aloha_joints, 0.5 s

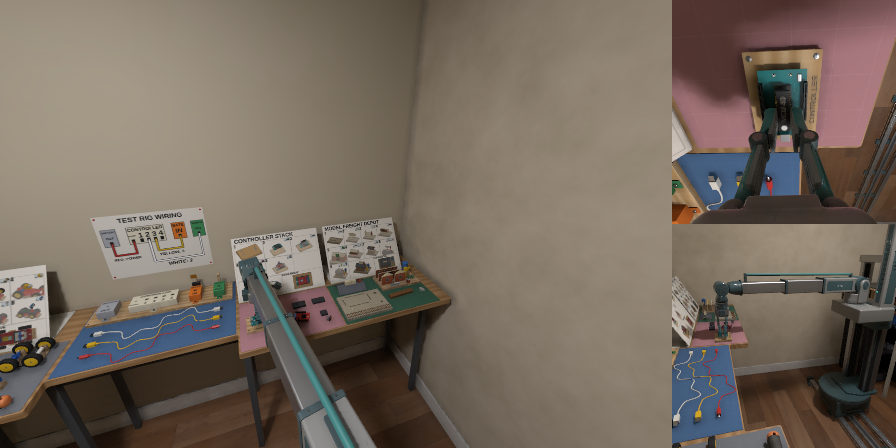R joints -9 90 241 233 -3 -89 -80, 979 133 855, 2 -5 -100, -100 1 -2, 15. Torso joints 596. Base. Camera 42 138 1623, 87 -32 -38, -34 -94 0
[-0.155, 1.567, 0.241, 0.233, -0.053, -1.553, -1.404, 0.15, 0.596, 0.000, 0.000, 0.000]

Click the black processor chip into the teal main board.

[-0.157, 1.561, 0.242, 0.234, -0.060, -1.551, -1.403, 0.08, 0.596, 0.000, 0.000, 0.000]
